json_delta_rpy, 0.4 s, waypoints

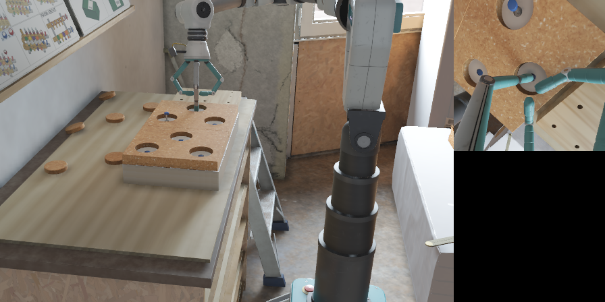R 470 -177 85, -3 28 -96, 14 -95 -28, 9, tips 0 1 197, 13 8 146, -14 7 146. Base. Camera 169 1370 690, 12 -90 -43, -99 -14 1

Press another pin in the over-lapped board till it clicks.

{"arm": {"position": {"x": -0.4, "y": -2.5, "z": -2.7}, "rotation": {"roll": -0.7, "pitch": 0.5, "yaw": -0.1}, "thumb": {"thumb_x": 0.0, "thumb_y": -0.2, "thumb_z": 2.2}, "index": {"index_x": 0.1, "index_y": 0.1, "index_z": -0.1}, "middle": {"middle_x": -0.1, "middle_y": 0.1, "middle_z": -0.1}}, "base": {"forward": -0.3, "left": -0.1, "turn_left": 0.0}}
